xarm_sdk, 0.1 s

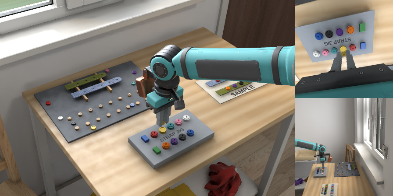R 556 21 71, 0 0 -100, 26 97 0, 15. Base. Camera 91 809 923, 43 -64 -64, -81 -59 4
arm.set_servo_cartesian([556.0, 21.4, 70.9, 179.8, 0.0, 164.8])
arm.set_gripper_position(118)
base.move(0.0, 0.0, 0.0)

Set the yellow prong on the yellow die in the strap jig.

arm.set_servo_cartesian([553.4, 20.4, 66.7, 179.8, 0.1, 162.8])
arm.set_gripper_position(2)
base.move(-0.2, -0.1, 0.0)
